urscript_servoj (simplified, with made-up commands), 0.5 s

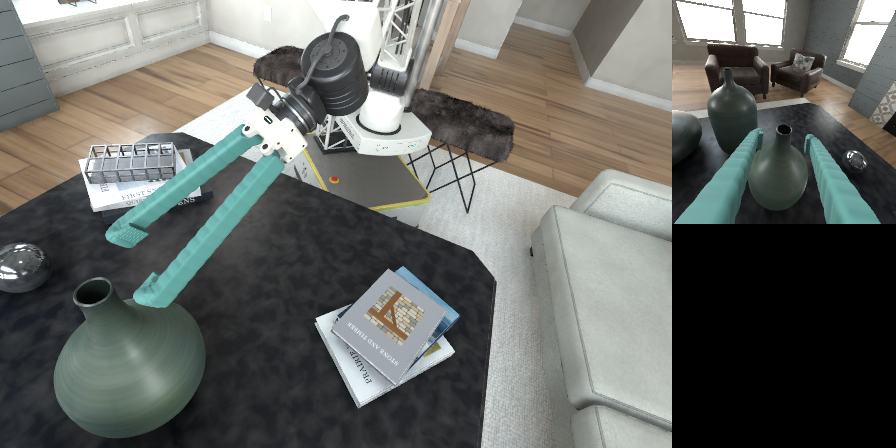R joints 39 36 87 -77 28 -84, 867 -891 841, 24 -78 -58, -95 -30 1, 105. Torso joints 151. Camera 1250 -794 1286, -62 36 -70, 36 92 16
servoj([0.6775, 0.6342, 1.5255, -1.3435, 0.4897, -1.4641])
rq_move(113)
set_torso([0.151])

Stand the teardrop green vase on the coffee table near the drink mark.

servoj([0.6942, 0.6593, 1.5055, -1.3754, 0.4625, -1.4474])
rq_move(134)
